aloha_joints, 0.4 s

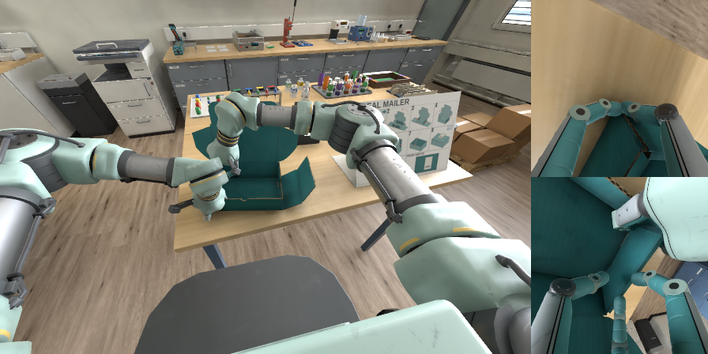R joints 91 13 -90 83 -109 82 147, 547 62 87, 8 36 -93, 19 91 37, 35, tips 0 -25 147, 22 14 145, -22 13 146. L joints 95 22 -108 118 -143 104 117, 464 99 18, 31 18 -93, 59 74 33, 4, tips 0 10 142, 5 -1 140, -14 -7 144. Torso joints 325. Base. Head -11 46. Camera 102 -17 512, 68 -13 -72, -19 -98 0
[1.657, 0.379, -1.888, 2.065, -2.501, 1.823, 2.036, 0.03, 0.000, 0.010, 0.142, 0.005, -0.001, 0.140, -0.014, -0.007, 0.144, 1.590, 0.233, -1.573, 1.448, -1.905, 1.427, 2.571, 0.25, 0.000, -0.025, 0.147, 0.022, 0.014, 0.145, -0.022, 0.013, 0.146, 0.325, 0.000, 0.000, 0.000, -0.195, 0.799]

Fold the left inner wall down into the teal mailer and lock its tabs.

[1.673, 0.326, -1.926, 2.043, -2.518, 1.864, 2.039, 0.04, 0.001, -0.007, 0.130, -0.008, -0.002, 0.134, 0.004, 0.015, 0.126, 1.553, 0.212, -1.600, 1.416, -1.923, 1.410, 2.567, 0.24, 0.000, -0.025, 0.147, 0.022, 0.010, 0.148, -0.021, 0.011, 0.147, 0.325, 0.000, 0.000, 0.000, -0.195, 0.799]
